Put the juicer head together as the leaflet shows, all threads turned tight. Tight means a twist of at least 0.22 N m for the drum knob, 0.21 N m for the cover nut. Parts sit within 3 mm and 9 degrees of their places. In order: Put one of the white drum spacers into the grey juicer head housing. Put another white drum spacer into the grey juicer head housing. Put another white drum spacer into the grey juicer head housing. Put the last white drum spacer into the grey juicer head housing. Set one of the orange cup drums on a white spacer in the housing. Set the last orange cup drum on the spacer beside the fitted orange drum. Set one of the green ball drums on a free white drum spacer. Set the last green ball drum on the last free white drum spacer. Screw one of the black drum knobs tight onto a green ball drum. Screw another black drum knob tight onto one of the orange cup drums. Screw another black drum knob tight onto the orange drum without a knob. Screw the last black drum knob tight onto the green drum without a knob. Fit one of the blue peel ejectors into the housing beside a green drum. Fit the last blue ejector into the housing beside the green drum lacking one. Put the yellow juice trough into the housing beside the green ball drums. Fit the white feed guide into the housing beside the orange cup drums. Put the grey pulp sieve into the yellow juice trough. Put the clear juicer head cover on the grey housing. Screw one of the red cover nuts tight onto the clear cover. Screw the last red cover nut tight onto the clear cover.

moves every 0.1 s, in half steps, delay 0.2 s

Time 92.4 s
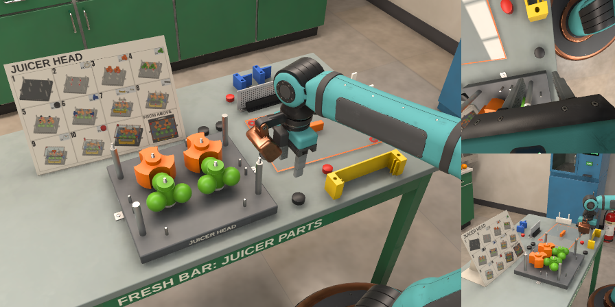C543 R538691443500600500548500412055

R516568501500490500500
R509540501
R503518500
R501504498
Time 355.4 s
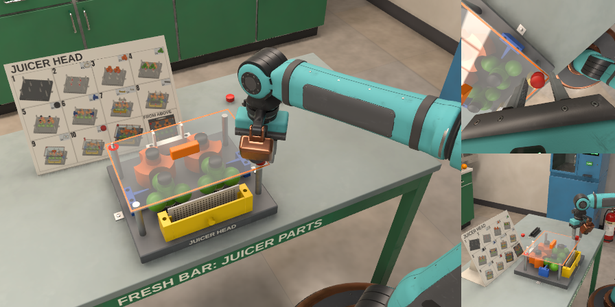C543 R519684444500600500600500494043

R502498499500590500500
R502500498500622498500
R502500498500628498500
R502500500500630500500
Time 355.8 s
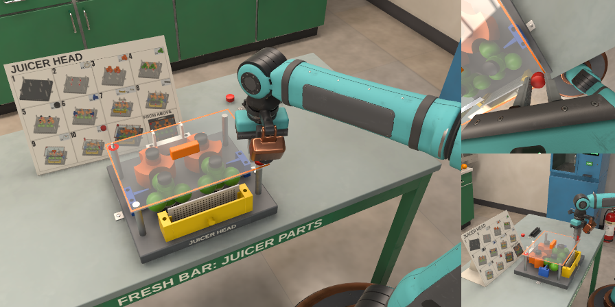C543 R518684444500600500600500503026

R502500499500630500500
R502500499500630500500
R501500499499628499500
R503500499500628500500
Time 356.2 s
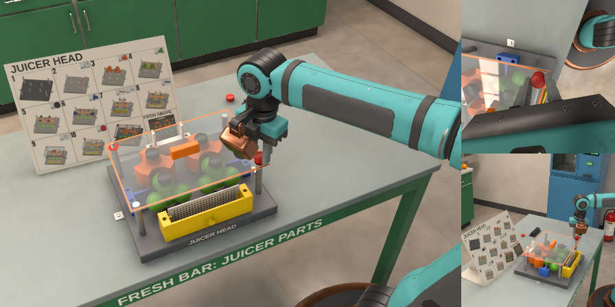C543 R518684444500600500571500429026

R503500499500628500500
R502500498500630500500
R502500498500630500500
R504500499500628500500
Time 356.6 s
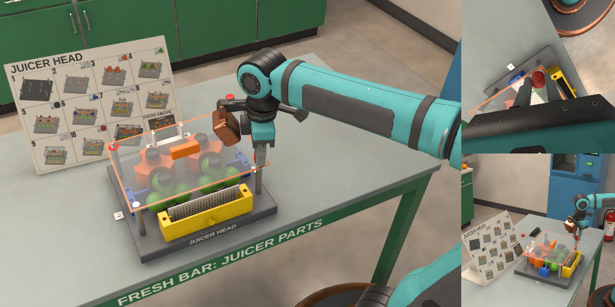C543 R518684445500600500497500400026

R504500498500628500500
R503500498500628500500
R503500497499630499500
R503500499498630499500
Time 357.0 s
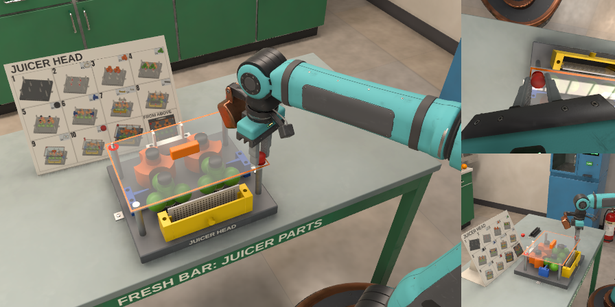C543 R518684445500600500425500433026

R503500499498628499500
R502500498500628500500
R502500498500628498500
R502500499499630498500
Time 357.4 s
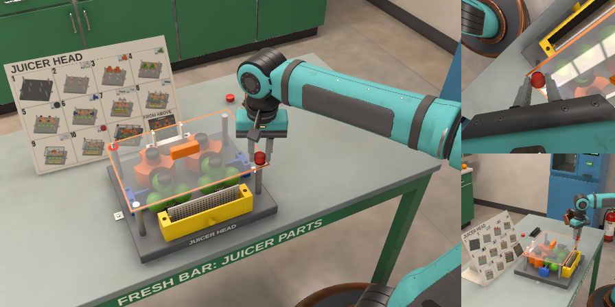C543 R518684445500600499400500509026

R502500499499628498500
R502500499499628498500
R501500498498628499500
R503500499498630499500
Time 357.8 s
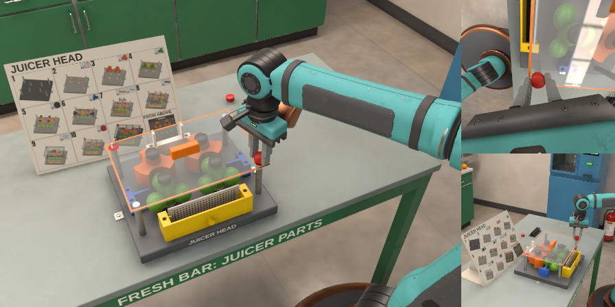C543 R518684445500600500438500579026

R502500499498616499500
R502500498498576500500
hold
hold
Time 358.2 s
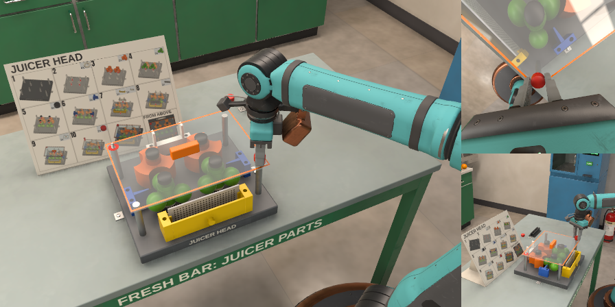C543 R518684445500600500513500599026

hold
R502498499499454498516
R502498499500408500500
R502498498500376500500
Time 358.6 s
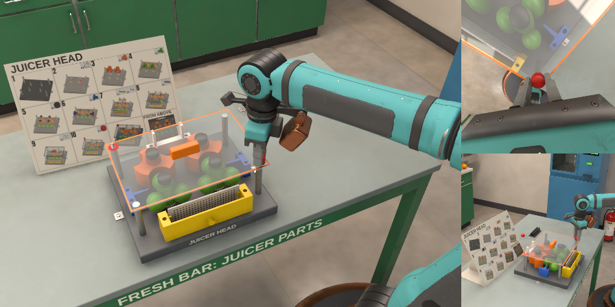C543 R518684445500600500527500596026

R502498496500372500500
R503498496500372500500
R501498498500372500500
R501498498500372500500
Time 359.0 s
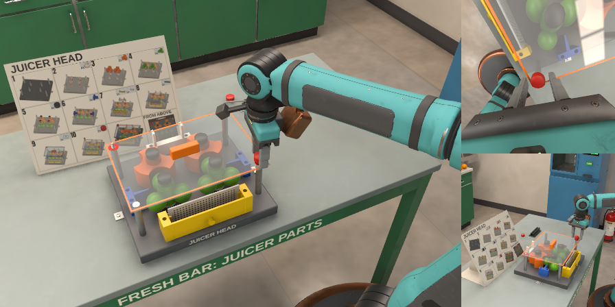C543 R519685444500600500463500593042

R501498499500372500500
R502498499501370502500
R502498499501370502500
R502498498500372502500
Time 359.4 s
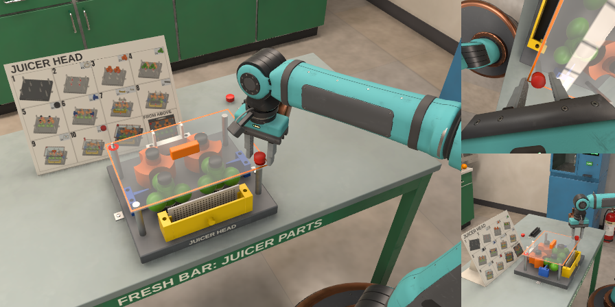C543 R519685444500600499407501538042

R500498498500372500500
R500498498500372500500
R501498498500372500500
R501498498499372502500
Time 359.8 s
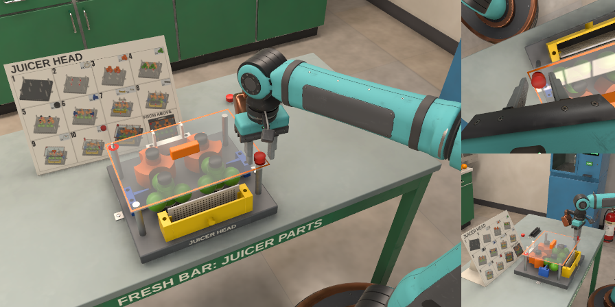C543 R519685444500600500409500458042

R501498499499372501500
R502498499501370502500
R502498499501370502500
R502498498500372502500
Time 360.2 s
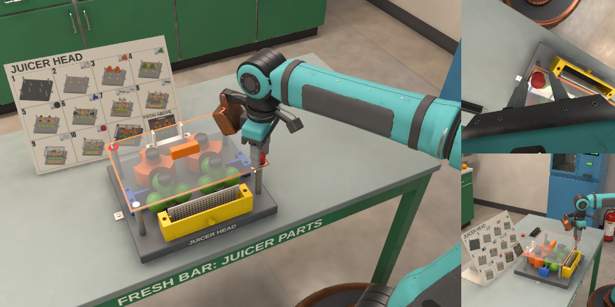C543 R519685444500600499468499405042

R500498498500372500500
R501498498500372500500
R501498498500372500500
R501498498500372500500
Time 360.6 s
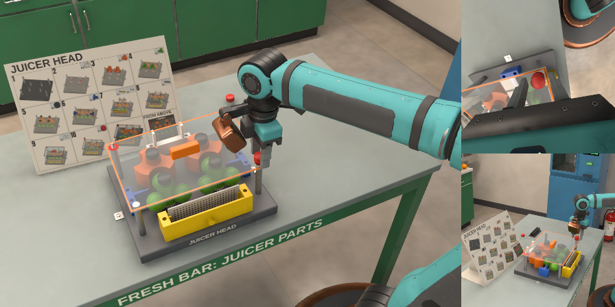C543 R519685444500600500547500412042

R502498499500372500500
R502498499500370500500
R502498499500372500477
R500498498500428500500
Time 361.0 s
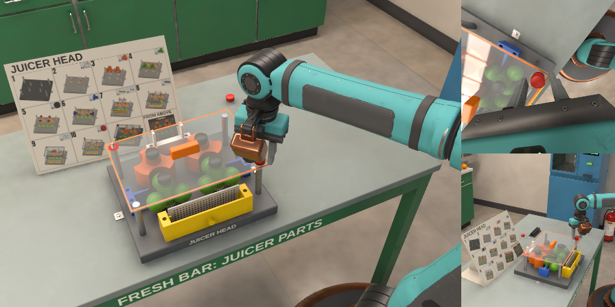C543 R519685444500600500596500473042

R500498498500516500500
R502500499500590500500
R502500498500622500500
R502500498500628498492
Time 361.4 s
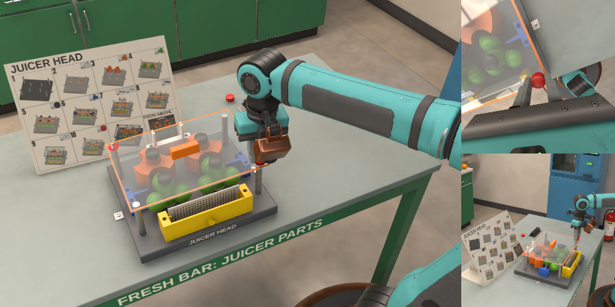C543 R518685444500600499598500520027

R502500500500630498500
R502500499499630498500
R502500499500630500500
R501500499500628500500
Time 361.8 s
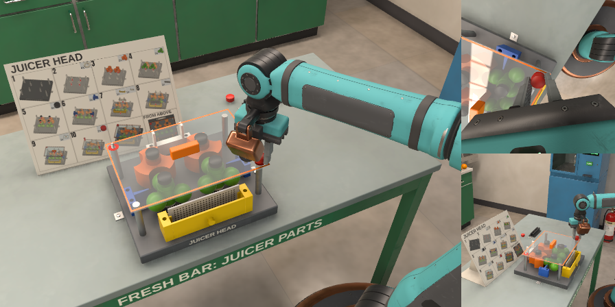C543 R518685444500600500584500445027

R503500499500628500500
R503500499500628500500
R502500498500630500500
R502500498500630500500
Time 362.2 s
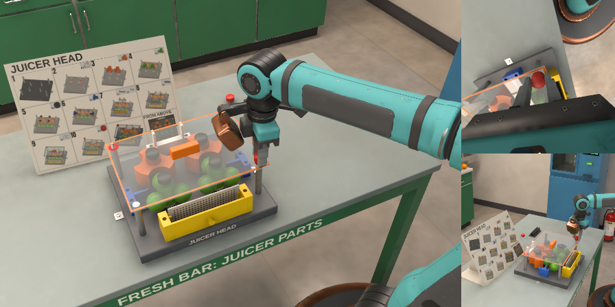C543 R518685445500600500518500402027

R502500500500628498500
R504500498499628498500
R503500498499628498500
R501500499500630500500
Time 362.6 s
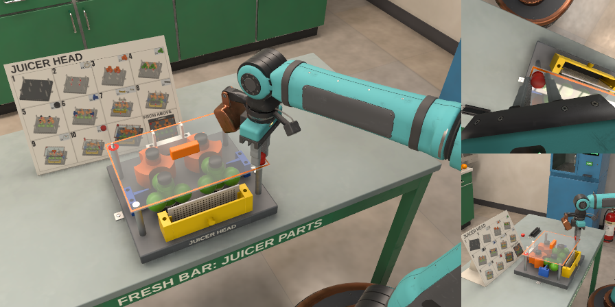C543 R518685445500600500440500420027

R503500499500630500500
R503500499500628500500
R502500498500628500500
R502500498500628500500
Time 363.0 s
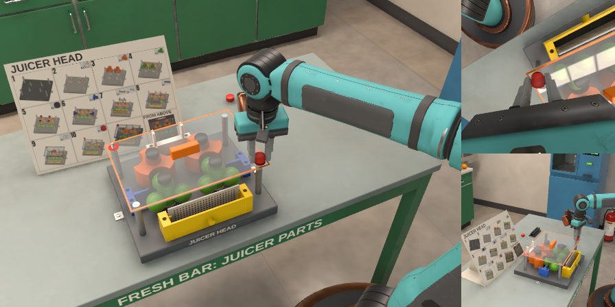C543 R518685445500600500401500489027

R502500499500630500500
R502500499500628500500
R502500499500628500500
R503500500500628500500
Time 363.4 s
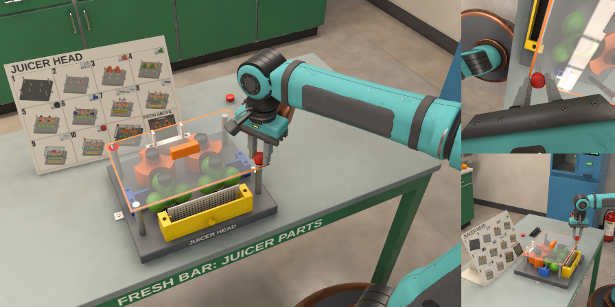C543 R518685445500600500424500564027

R503500499500630500500
R502500499500616500500
R502500498500574500500
R502500498500534500500
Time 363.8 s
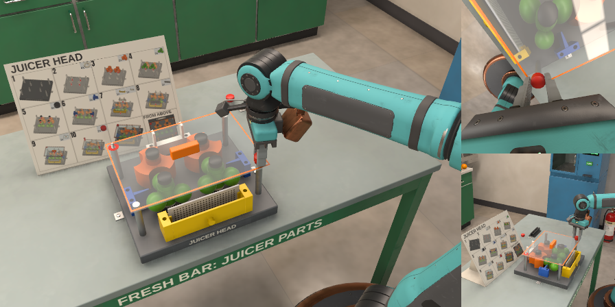C543 R518685445500600500494500600027

hold
hold
hold
R502500499500452500516
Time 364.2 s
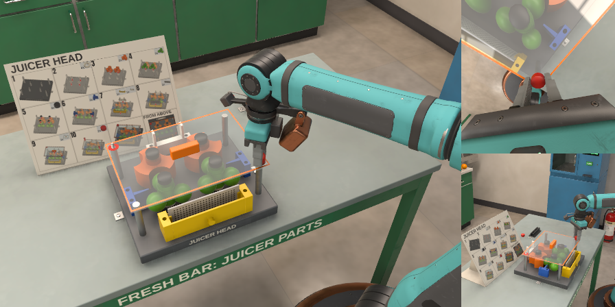C543 R518685445500600500528500596027

R502500499500408500500
R502498498500376500500
R502498498500372500500
R502498498500370500500
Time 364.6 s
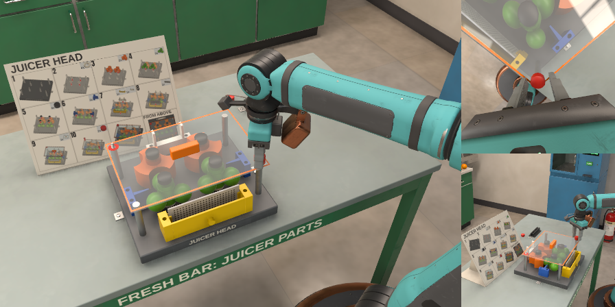C543 R518685445500600500503500600043

R501498498500372500500
R501498498500372500500
R501498499501372501500
R502498499501370502500
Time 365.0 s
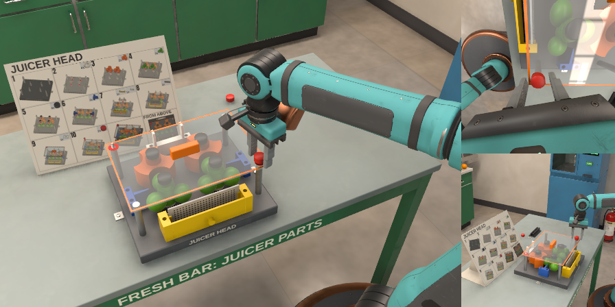C543 R519685445500600499430501571043

R501498497501370502500
R502498498500372500500
R502498498500372500500
R500498498500372500500
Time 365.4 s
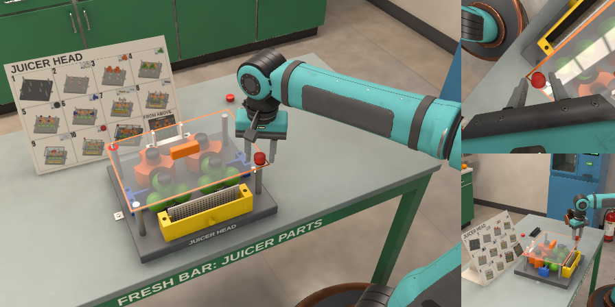C543 R519685445500600500400500497043

R501498498499372502500
R501498498499372502500
R501498499500372503500
R502498499501372502500
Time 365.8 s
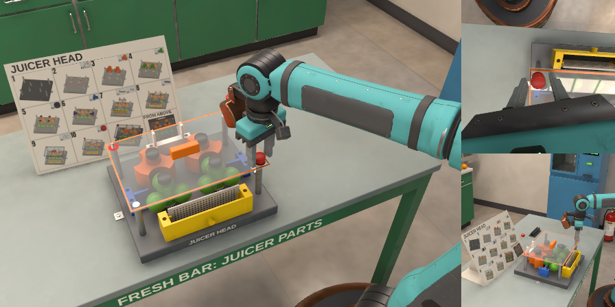C543 R518685444500600500433500426043

R502498499501372502500
R502498498500370500500
R500498498500370500500
R501498498500372500500
